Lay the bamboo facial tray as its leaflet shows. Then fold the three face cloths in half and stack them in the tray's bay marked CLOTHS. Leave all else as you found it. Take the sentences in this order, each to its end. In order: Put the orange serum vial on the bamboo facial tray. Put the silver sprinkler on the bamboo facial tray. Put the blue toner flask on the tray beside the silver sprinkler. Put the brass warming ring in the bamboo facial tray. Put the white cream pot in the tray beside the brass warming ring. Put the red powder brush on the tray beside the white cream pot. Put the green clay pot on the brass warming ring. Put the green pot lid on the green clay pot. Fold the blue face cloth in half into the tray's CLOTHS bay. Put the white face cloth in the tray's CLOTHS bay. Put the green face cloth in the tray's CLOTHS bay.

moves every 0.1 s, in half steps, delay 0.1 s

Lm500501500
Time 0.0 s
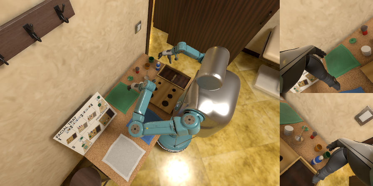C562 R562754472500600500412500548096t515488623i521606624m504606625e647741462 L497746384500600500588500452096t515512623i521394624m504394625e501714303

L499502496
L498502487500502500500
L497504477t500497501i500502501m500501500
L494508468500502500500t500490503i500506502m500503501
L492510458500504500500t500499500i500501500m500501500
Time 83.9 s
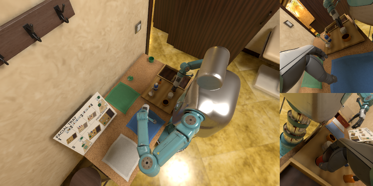C562 R588790418500600500441500420027t515524624i521566625m504566625e669735456 L516764347500600500485500401070t515496625i521411626m504410625e516697255

R500512500
R500512500
R500512500
R500512500
R500512500
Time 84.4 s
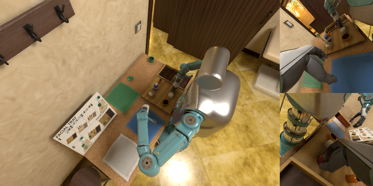C562 R588793418500600500441500420027t514524624i521566625m504566625e669736455 L516764347500600500485500401070t515496625i521411626m504410625e516697255

R500510500
R500508500
R500506500
R500500500
hold
hold
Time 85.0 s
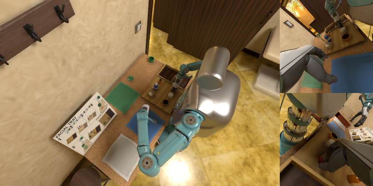C562 R588794418500600500441500420027t514524624i521566625m504566625e669737454 L516764347500600500485500401070t515496625i521411626m504410625e516697255

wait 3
Rt501512498i500492498
Rt501506499i500496499m500498499
Rt500499500i499500500m500501500
Ri500501500
Rt500499500i500502500m500502500
Rt500498500i500502500m500502500
Rt500497500i500504500m500504500
Rt500492500i500510500m500510500
Rt501494500
hold
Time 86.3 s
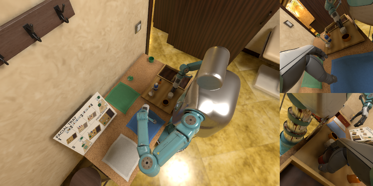C562 R588795418500600500441500420044t514516625i521576626m504576625e669737454 L516764347500600500485500401070t515496625i521411626m504410625e516697255

hold
hold
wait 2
R500490500t500498500i500503500m500503500
R500480500
R500468500500498500500t500495500i500505500m500505500
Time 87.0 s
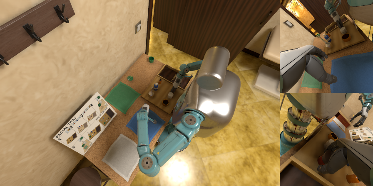C562 R588792418500600500441500420051t515514624i521580626m504580625e669736455 L516764347500600500485500401070t515496625i521411626m504410625e516697255

R500458500500494500500t500498500i500502500m500502500
R500444500500490500500t500496500i500503500m500503500
R499438506500488500500t500498500
R490448527500496500500t500497500i500503500m500503500
R479466551500504500500
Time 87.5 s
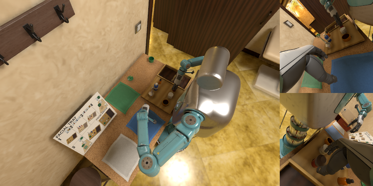C562 R587779420500600500446500416059t515510624i521584626m504584625e666730462 L516764347500600500485500401070t515496625i521411626m504410625e516697255

R469482571500512500500t500497500i500503500m500503500e490484518
R465490581500518500500
R464494585500520500500t500497500i500503500m500503500
R464494585500520500500t500497500
R464494585500520500500i500502500m500502500
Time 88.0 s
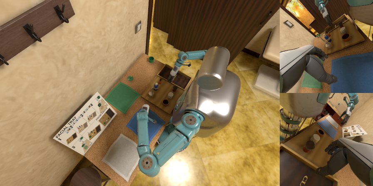C562 R579775439500600500435500424065t515507625i521587626m504587625e664727466 L516764347500600500485500401070t515496625i521411626m504410625e516697255

R465496583502520500500t500497500i500502500m500502500
R462498578502526500500t500498500
R458500573500532500500t500498500i500502500m500502500
R457500571500536500500
R457502571502538500500t500498500i500502500m500502500
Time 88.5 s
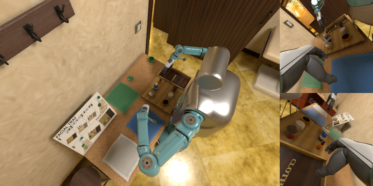C562 R569775460500600499419500442071t515504625i521590626m504590625e658728469 L516764347500600500485500401070t515496625i521411626m504410625e516697255

R457502571502538500500t500499500
R455502568502536500500t500498500i500502500m500502500
R455502568500536500500
R457500571500538500500
R457500569502538500500
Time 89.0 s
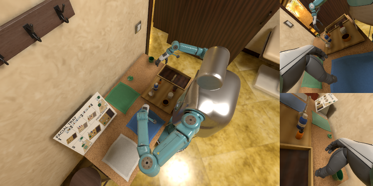C562 R556775481500600499403500477075t515501625i521592626m504592625e647732470 L516764347500600500485500401070t515496625i521411626m504410625e516697255

R455500568502538500500t500499500i500501500m500501500
R455502568502536502500
R455502570502536502500t500498500i500502500m500502500
R457502571502536500500
R460504567500536500500
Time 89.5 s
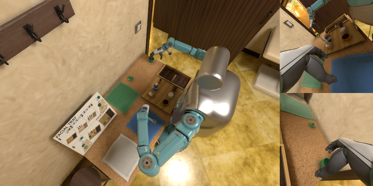C562 R544775500500600500401500511079t515500625i521594626m504594625e633734470 L516764347500600500485500401070t515496625i521411626m504410625e516697255

R466518554500526500500
R474534539502514500500
R480542527
R486540518502502500500
R491532513
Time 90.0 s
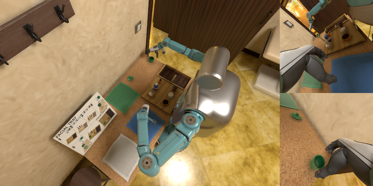C562 R538784510500600500403500524080t515499625i521594626m504594625e622735469 L516764347500600500485500401070t515496625i521411626m504410625e516697255

R494524509
R497512505
R500504502
hold
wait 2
R500504500
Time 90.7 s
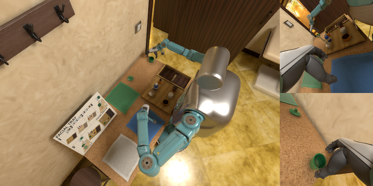C562 R537787511500600500403500524080t515499625i521594626m504594625e620736468 L516764347500600500485500401070t515496625i521411626m504410625e516697255

R500508500i500501500
R500514498t500504500i500498500m501498500
R500518498t500501500i500499500m501499500
R500522498t500502500m500498500
R500526498t500507500i500496500m500497500
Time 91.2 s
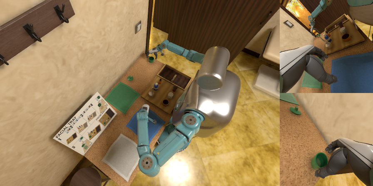C562 R537791511500600500403500524077t515501625i521593626m504593625e620737467 L516764347500600500485500401070t515496625i521411626m504410625e516697255

R500524498t501500500i500499500m500499500
R498520500t500499500
R498514500m500501500
R500510498m500501500
hold
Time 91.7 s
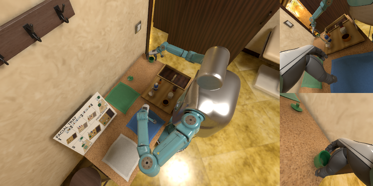C562 R537795511500600500403500524075t515502625i521592626m504592625e618738466 L516764347500600500485500401070t515496625i521411626m504410625e516697255

R500502500
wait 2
Rt500502500i500499500m500497500
Rt500507500i500493500m500491500
Rt500511500i500490500m500488500
Rt500511500i500490500m500488500
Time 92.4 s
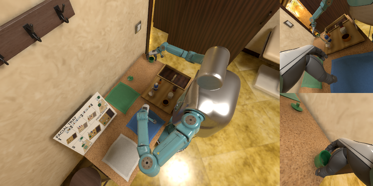C562 R537796511500600500403500524063t515507625i521586626m504585625e618738466 L516764347500600500485500401070t515496625i521411626m504410625e516697255

Rt500509500i500491500m500495500
Rt500499500i500501500m500501500
Rt500504500i500500499m500500499
Rt500509499i500497499m500498499
hold
Rt501513499i500491500m500492500
hold
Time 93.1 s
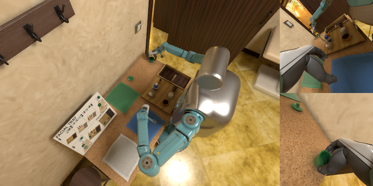C562 R537796511500600500403500524053t515513625i522581625m504581625e618738466 L516764347500600500485500401070t515496625i521411626m504410625e516697255

Rm500491499
R500500500498498498500t500513498i499492499m500493499
Rt500514498
R500500500500500500500
hold
hold
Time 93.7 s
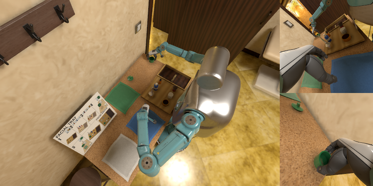C562 R537796511500600500403500524053t515512624i521579625m504580625e618738466 L516764347500600500485500401070t515496625i521411626m504410625e516697255

R500492500
R500480500
R500466500
R500458500
R500446500
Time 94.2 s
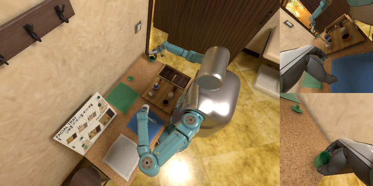C562 R537791511500600500403500524053t515512624i521579625m504580625e620737468 L516764347500600500485500401070t515496625i521411626m504410625e516697255

R503440496500498500500
R514450480500490500500
R526468464500478500500
R535484450498470500500
R540494443498466500500
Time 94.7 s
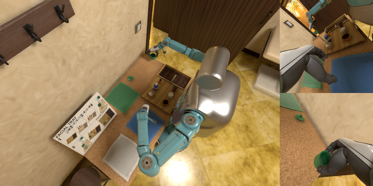C562 R541779505500600501401500513053t515512624i521580625m504580626e628735470 L516764347500600500485500401070t515496625i521411626m504410625e516697255

R543498439500464500500
R543498439500464500500
R543500439498464500500
R543500439498464500500
R543498439498464500500
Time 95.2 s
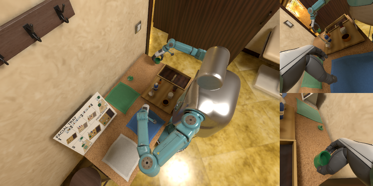C562 R552778489500600500402500480053t515512624i521580625m504580626e642733470 L516764347500600500485500401070t515496625i521411626m504410625e516697255

R543498437500464500500
R542500433500464500500
R541500431498464500500e532498492
R539500428498464500500
R537500428498466500500
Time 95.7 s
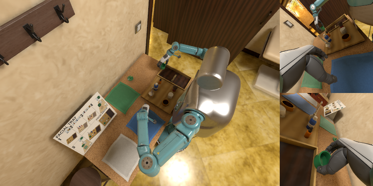C562 R563778471500600501414500449053t515512624i521580625m504580626e652732469 L516765347500600500485500401070t515496625i521411626m504410625e516697255

R539500428498466500500
R539500428500464500500
R535500428500464500500
R529500426498466500500t499514498
R512500423498476500500
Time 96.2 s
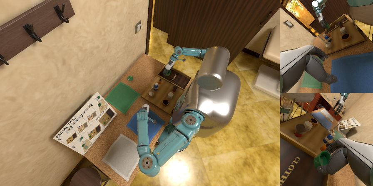C562 R573778451499600500435500424053t515512624i521580625m504580626e657730468 L516764347500600500485500401070t515496625i521411626m504410625e516697255

R493498417500484500500
R481498414500488500500
R476500416500490500500
R475500415498492500500
R475498415498494500500
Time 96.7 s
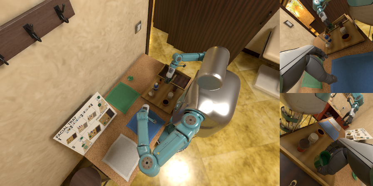C562 R570779429500600500447500415053t514512624i521579625m504580626e648739463 L516764347500600500485500401070t515496625i521411626m504410625e516697255

R470498416500496500500
R468498418e445548458
R468498418e445546452
R472500417
R487500416
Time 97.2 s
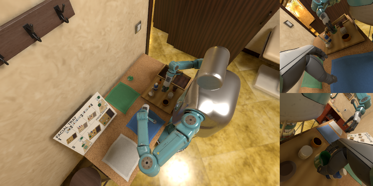C562 R562778407500600500449500414053t514512624i521579625m504580626e634751453 L516764347500600500485500401070t515496625i521411626m504410625e516697255

R501498414
R510498422t501514499
R512500433
R508506449
R506510462
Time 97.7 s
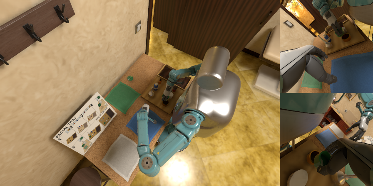C562 R563779386500600500449500414053t514512624i521579625m504580626e629757442 L516764347500600500485500401070t515496625i521411626m504410625e516697255

R504512478
R504512489
R501508496
hold
hold
